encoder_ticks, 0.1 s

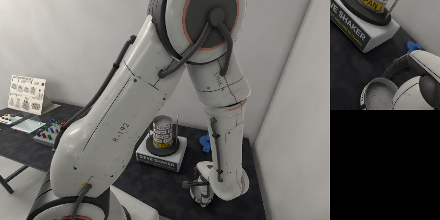R joints 47 30 135 77 40 -163, 417 -187 34, -1 1 -100, 92 40 0, 94, tips 21 10 177, 34 124 178, 9 126 177, -14 57 90, -30 56 81. Torso joints 583. Base. Camera -13 -227 671, 77 39 -50, 45 -89 0
2581,2389,3579,2924,2506,191,94,21,10,177,34,124,178,9,126,177,-14,57,90,-30,56,81,583,0,0,2048

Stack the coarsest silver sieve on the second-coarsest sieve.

2581,2389,3579,2925,2506,190,79,23,27,176,33,115,178,9,114,176,-14,57,86,-29,57,78,583,0,0,2048
